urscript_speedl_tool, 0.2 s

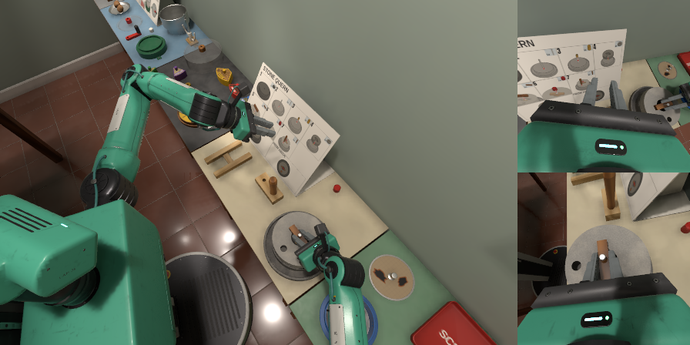R 72 811 227, -40 68 61, 84 0 55, 19. L -9 632 503, 78 61 14, 18 0 -98, 24. Base. Camera 924, -6 87 49, 100 7 0

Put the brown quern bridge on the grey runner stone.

speedl(in_tool([0.000, 0.001, 0.002, 0.03, 0.01, -0.03]), a=5) # right
rq_move(188) # right
speedl(in_tool([0.000, 0.000, 0.000, 0.00, 0.00, 0.00]), a=5) # left
rq_move(200) # left
set_base([0.000, 0.000, 0.00])
